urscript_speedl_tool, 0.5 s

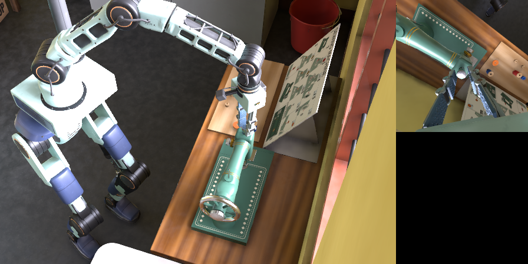R 119 1302 1006, 1 100 0, -49 0 87, 30. Base. Camera 1547, -2 80 60, 100 2 0

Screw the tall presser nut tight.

speedl(in_tool([-0.001, 0.001, 0.002, 0.01, -0.01, -1.65]), a=5)
rq_move(199)
set_base([0.000, 0.000, 0.000])
